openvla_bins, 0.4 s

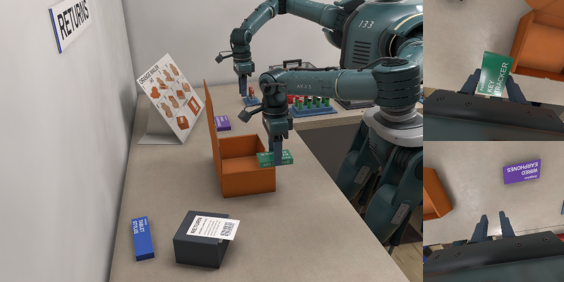R 120 -188 1561, 6 90 42, -14 -41 90, 26. L 174 39 1112, 8 90 44, -7 -43 90, 54. Base. Camera 681, -8 -90 -43

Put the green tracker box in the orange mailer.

128 128 128 128 128 128 60 100 105 197 127 125 127 118 128 128 128
